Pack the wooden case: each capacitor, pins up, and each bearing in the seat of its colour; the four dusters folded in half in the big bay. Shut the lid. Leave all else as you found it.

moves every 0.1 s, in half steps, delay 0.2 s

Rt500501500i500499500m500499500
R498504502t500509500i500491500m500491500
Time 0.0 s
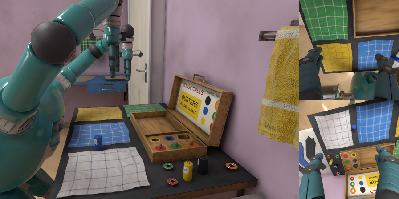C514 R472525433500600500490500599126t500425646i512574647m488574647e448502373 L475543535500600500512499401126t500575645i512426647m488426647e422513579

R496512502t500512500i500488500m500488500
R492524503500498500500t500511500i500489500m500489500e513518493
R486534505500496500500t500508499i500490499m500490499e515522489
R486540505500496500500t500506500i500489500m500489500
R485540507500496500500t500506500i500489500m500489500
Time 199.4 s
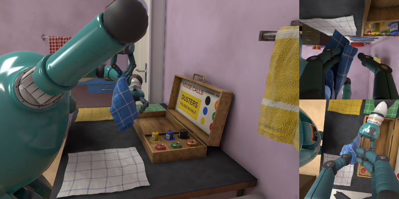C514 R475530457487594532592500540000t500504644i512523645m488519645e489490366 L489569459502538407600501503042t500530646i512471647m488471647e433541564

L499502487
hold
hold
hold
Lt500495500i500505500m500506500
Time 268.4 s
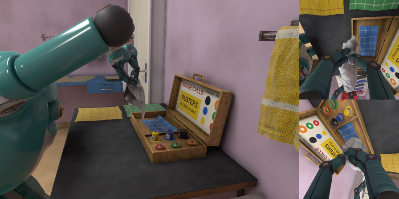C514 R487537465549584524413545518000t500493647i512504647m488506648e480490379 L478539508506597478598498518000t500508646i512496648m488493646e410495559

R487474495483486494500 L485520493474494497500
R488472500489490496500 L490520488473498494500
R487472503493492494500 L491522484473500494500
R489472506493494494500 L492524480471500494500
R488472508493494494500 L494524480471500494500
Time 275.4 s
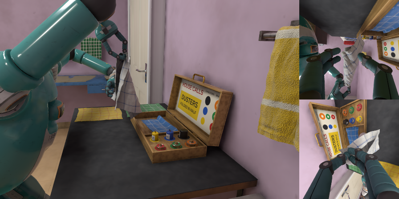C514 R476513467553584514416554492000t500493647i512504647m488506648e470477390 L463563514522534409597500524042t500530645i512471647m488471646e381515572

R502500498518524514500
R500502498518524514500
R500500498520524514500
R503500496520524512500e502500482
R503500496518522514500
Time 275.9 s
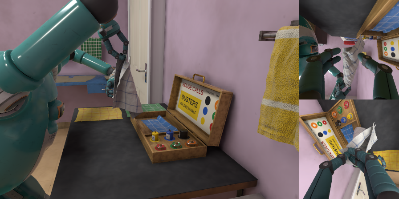C514 R476513467545588517411542521000t500493647i512504647m488506648e471478387 L463563514522534409597500524042t500530645i512471647m488471646e381515572

R500500498518522514500
R500500498518524514500
R500502498518524514500
R500502498518524514500
R500500498518524514500
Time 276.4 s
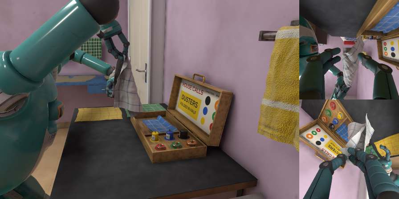C514 R477513466538589523415525546000t500493647i512504647m488506648e472479383 L463563514522534409597500524042t500530645i512471647m488471646e381515572

R500500498518522514500
R500502498518522514500
R503502496518524514500
R501500496518524514500
R500500498520524514500
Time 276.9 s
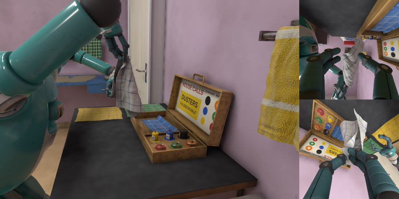C514 R477513466533589531425505566000t500493647i512504647m488505648e474481378 L463563514522534409597500524042t500530645i512471647m488471646e381515572

R500502498518524512500e500502478
R503502496518524514500
R500500498518522514500
R500502498518522514500
R500500498518524514500
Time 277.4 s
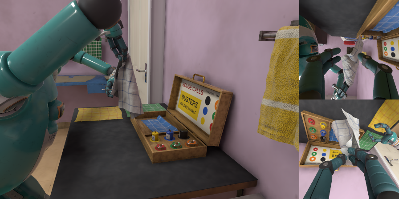C514 R477514466529587539443483581000t500493647i512504647m488505648e475483372 L463563514522534409597500524042t500530645i512471647m488471646e381515572

R500500498518524514500
R501500496515524515500
R501502496511524518500
R502502498508524520500
R502500500506522522500e498498498
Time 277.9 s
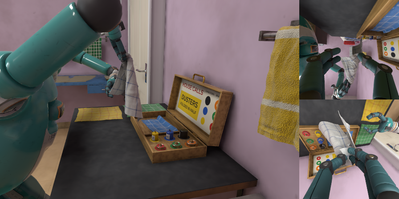C514 R477514465527585546466464587000t500493647i512504647m488505648e475484368 L463563514522534409597500524042t500530645i512471647m488471646e381515572

R500500498505522524500
R500500498505524524500
R502502498506524522500
R502500498504522521500
R502500498506522522500
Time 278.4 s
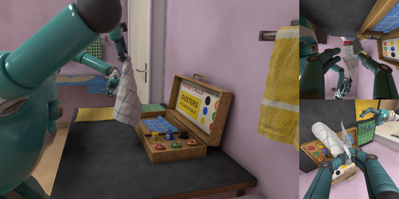C514 R477514465519587546495455589000t500493647i512504647m488505648e476485367 L463563514522534409597500524042t500530645i512471647m488471646e381515572

R500502498505524524500
R503502496505524524500
R502500498506522522500
R502500498506522522500
R500500498505524524500e498500491
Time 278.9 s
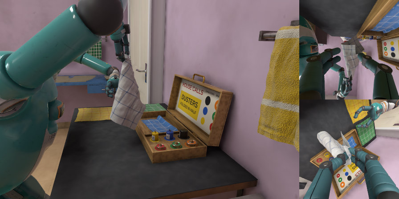C514 R477514464511588547524452584000t500493647i512504647m488505648e476486366 L463563514522534409597500524042t500530645i512471647m488471646e381515572

R500502498503524523500
R500500498504522521500
R502500498506522522500
R503502496506524522500
R501502496506524522500
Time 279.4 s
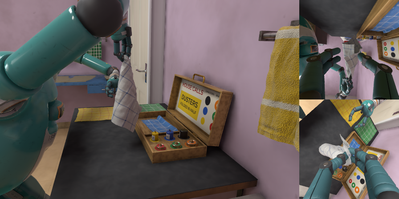C514 R477515464503587549551456574000t500493647i512504647m488505648e476487364 L463563514522534409597500524042t500530645i512471647m488471646e381515572

R500500498506522522500
R502500498505522524500
R502502498505524524500
R500502498506524522500
R498502498506522522500e495500483
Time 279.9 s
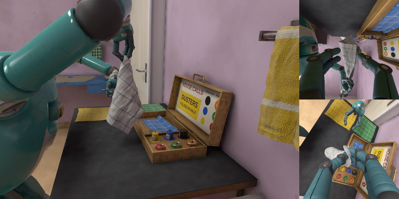C514 R478515463496584554574466558000t500493647i512504647m488505648e477489361 L463563514522534409597500524042t500530645i512471647m488471646e381515572

R501502496505522524500
R500500498504520519500
R502502498503518517500
R500500498504512511500
R500500498503508507500
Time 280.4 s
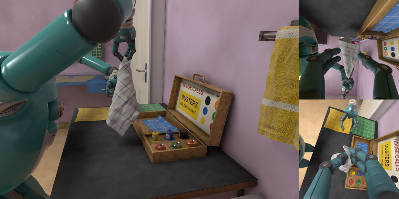C514 R478515463492580559590480539000t500494647i512504647m488505648e476490357 L463563514522534409597500524042t500530645i512471647m488471646e381515572

R500500500501504504500
hold
hold
hold
hold
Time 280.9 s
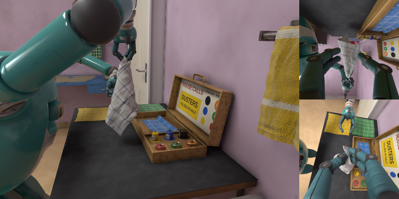C514 R478515463491579561593485534000t500494647i512504647m488505648e476491356 L463563514522534409597500524042t500530645i512471647m488471646e381515572

hold
hold
hold
hold
hold
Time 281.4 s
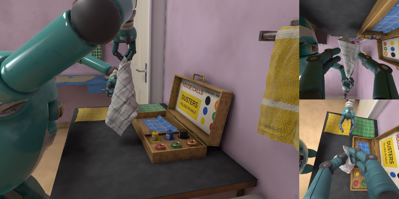C514 R478515463491579561593484534000t500494647i512504647m488505648e476491356 L463563514522534409597500524042t500530645i512471647m488471646e381515572

hold
hold
hold
hold
hold
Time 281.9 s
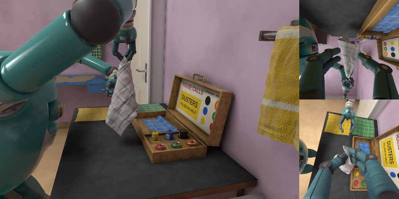C514 R478515463491579561593484534000t500494647i512504647m488505648e476491356 L463563514522534409597500524042t500530645i512471647m488471646e381515572

hold
hold
hold
hold
hold
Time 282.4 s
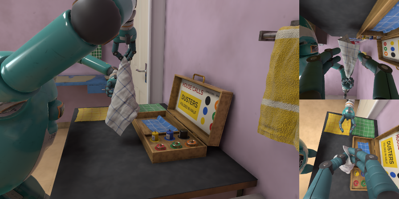C514 R478515463491579561593484534000t500494647i512504647m488505648e476491356 L463563514522534409597500524042t500530645i512471647m488471646e381515572

hold
hold
hold
hold
hold
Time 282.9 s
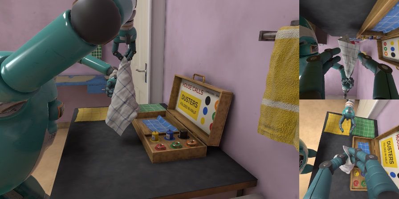C514 R478515463491579561593484534000t500494647i512504647m488505648e476491356 L463563514522534409597500524042t500530645i512471647m488471646e381515572

hold
R500500500498498500500
R500502500495496497500
R498506502491492496500
R498508502487490495500
R498508502485488493500
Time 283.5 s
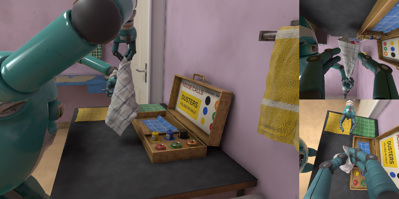C514 R478516462490580559592484537000t500494647i512504647m488505648e477490358 L463563514522534409597500524042t500530645i512471647m488471646e381515572

R500508502487488493500
R500508502487488493500
R498508500485488493500
R498508500485488493500
R498508502487490493500
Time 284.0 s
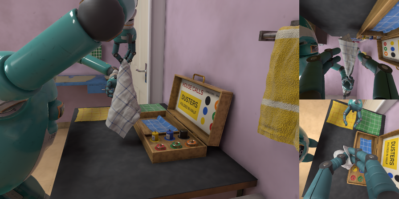C514 R477518463489588546586485549000t500494647i512504647m488505648e477488365 L463563514522534409597500524042t500530645i512471647m488471646e381515572

R498510502487490493500
R500508502487488495500
R500508502485488495500
R498508502485488493500
R498508500487490493500e494488521
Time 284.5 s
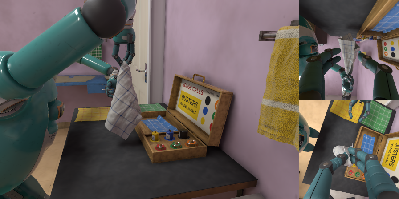C514 R477521462490594534579487560000t500494647i512504647m488505648e477487372 L463563514522534409597500524042t500530645i512471647m488471646e381515572

R498506500491492496500
R498504500493494496500
R500504500495496497500
hold
hold
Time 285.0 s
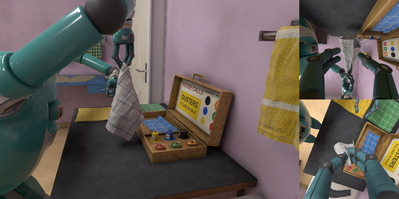C514 R476522462492597523573490567000t500494647i512504647m488505648e477485377 L463563514522534409597500524042t500530645i512471647m488471646e381515572

hold
hold
hold
hold
hold
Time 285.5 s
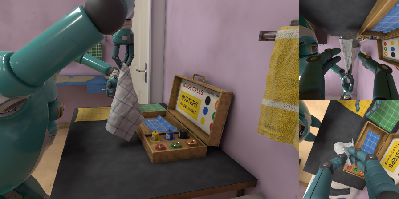C514 R476522462492597523573490567000t500494647i512504647m488505648e477485377 L463563514522534409597500524042t500530645i512471647m488471646e381515572

hold
hold
hold
hold
hold
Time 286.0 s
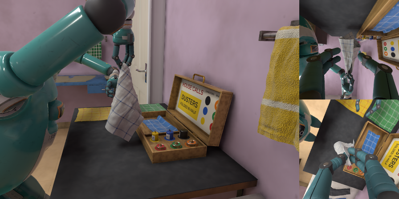C514 R476522462492597523573490567000t500494647i512504647m488505648e477485377 L463563514522534409597500524042t500530645i512471647m488471646e381515572

hold
L502498492t500495500i500505500m500505500
L506498483500498500500m500510500
L510496469502496500500t500495500i500506500m500504500
L512496460504494501500t500495500i500506500m500505500
L515496456504492501500t500495500i500505500m500503500
L515494458502492500500t500498500i500502500m500502500
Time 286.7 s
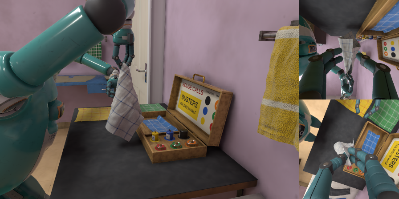C514 R477522462492597523573490567000t500494647i512504647m488505648e477485377 L465562509524535410597500526031t500525645i512477647m488478646e382515572

L513494458502492500500t500495499i500504499m500505499
L513494456502492500500t500498500i500502500m500501500e515492497
L515494456502492500500t500495499i500504499m500503499
L515494456504494501500t500501500i500499500m500499500
L513498458504494503500i500499500
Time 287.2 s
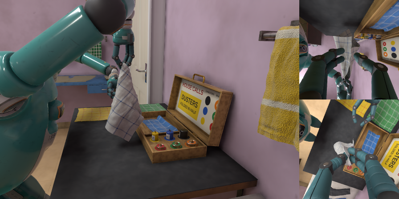C514 R476522462492597523573490567000t500494647i512504647m488505648e476484377 L469561497530538412595500533021t500519645i512482646m488482646e385513571

L514496460502492500500t500502501m500499501
L511496464502494500500
L511496467502494500500
L507498477
L505498485500498500500
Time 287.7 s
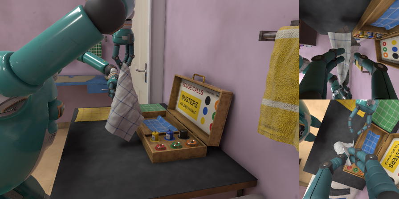C514 R476523462492597523573490567000t500494647i512504647m488505648e477485377 L473560486535540415592500538022t500520646i512481646m488481647e391513571

hold
hold
hold
L501502496
L504504493
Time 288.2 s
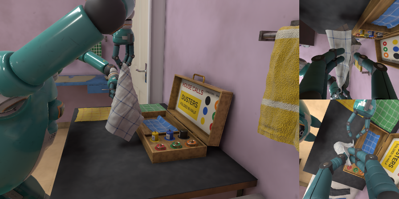C514 R476522462492597523573490567000t500494647i512504647m488505648e476485377 L474560483536540416592500540022t500520646i512481646m488481647e393513571

L507504487
L509506484
L508508481
L508508481
L508506481
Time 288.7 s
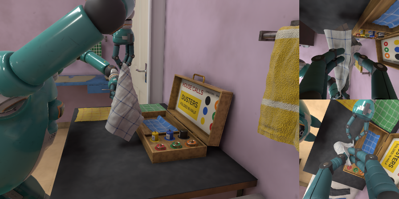C514 R477522462492597523573490567000t500494647i512504647m488505648e476485377 L476561480536540416592500539022t500520646i512481646m488481647e397514570

L510506482
L509506484
L507506487
L504504491
L501504494
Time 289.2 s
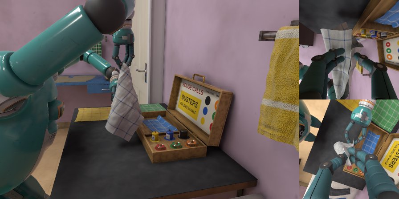C514 R477522462492597523573490567000t500494647i512504647m488505648e476485377 L478563475536540416592500539022t500520646i512481646m488481647e402514569

L501502496
hold
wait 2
L500498502t500494500i500504500m500505500
L501498506
L501498506t500494500i500504500m500505500
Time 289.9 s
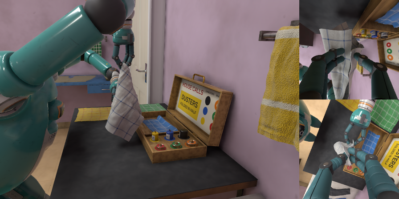C514 R476522462492597523573490567000t500494647i512504647m488505648e476485377 L478563474536540416592500539022t500520646i512481646m488481647e403515569

L501498504t500494500i500505500m500505500
L500498502t500494500m500505500
Lt500494500i500505500m500505500
Lt500494500i500505500m500506500
Lt500494500i500505500m500506500
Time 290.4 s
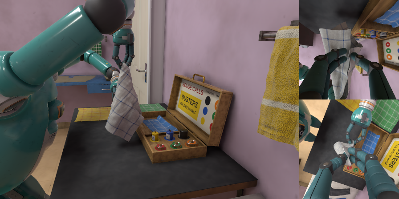C514 R476523462492597523573490567000t500494647i512504647m488505648e476485377 L478563475536540416592500540005t500510646i512488646m488489647e402514569

Lt500494500i500505500m500506500
Lt500494499i500506500m500507499
Lt500497499i500506500m500508499
Li500508499m500505498
Lt500493497i500505498m500506497
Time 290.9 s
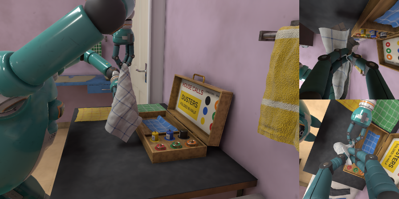C514 R476523462492597523573490567000t500494647i512504647m488505648e476485377 L478563475536540416592500540000t500506647i512492648m488493649e402514569

Lt500489495i500506496m500508496
Lt500488495i500507496
hold
hold
hold
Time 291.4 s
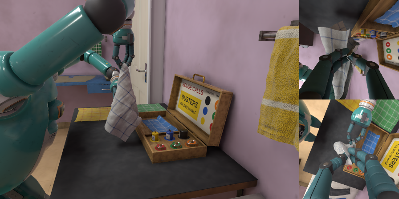C514 R476523462492597523573490567000t500494647i512504647m488505648e477485377 L478563475536540416592500540000t500507647i512493648m488493648e402514569

hold
hold
hold
hold
hold
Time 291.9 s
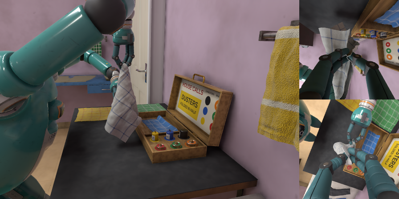C514 R476523462492597523573490567000t500494647i512504647m488505648e477485377 L478563475536540416592500540000t500507647i512493648m488493648e402514569

hold
hold
hold
hold
hold
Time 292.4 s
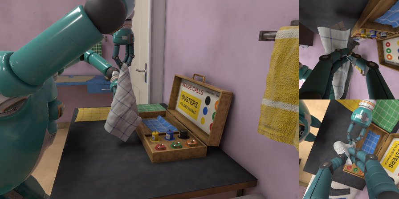C514 R476523462492597523573490567000t500494647i512504647m488505648e477485377 L478563475536540416592500540000t500507647i512493648m488493648e402514569

hold
hold
hold
hold
hold
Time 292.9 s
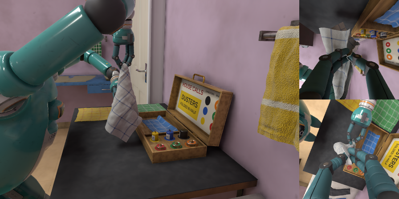C514 R476523462492597523573490567000t500494647i512504647m488505648e477485377 L478563475536540416592500540000t500507647i512493648m488493648e402514569

hold
hold
hold
hold
hold
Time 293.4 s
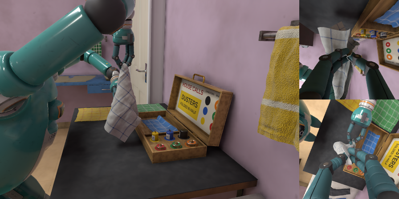C514 R476523462492597523573490567000t500494647i512504647m488505648e477485377 L478563475536540416592500540000t500507647i512493648m488493648e402514569

hold
hold
hold
hold
hold
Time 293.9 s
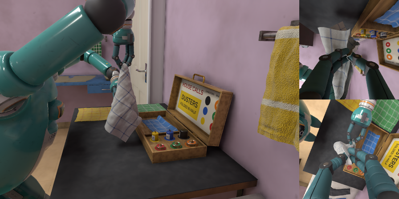C514 R476523462492597523573490567000t500494647i512504647m488505648e477485377 L478563475536540416592500540000t500507647i512493648m488493648e402514569

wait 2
R500500500500494498500 L499498504504500501500
R500500500499488496500 L498496508506500501500
R500502500499480494500 L496492511506500501500
R500502500500474490500 L495490515508500500500
R500502500498472489500 L496490518510500500500
R500502500498472489500 L496490518512502502500
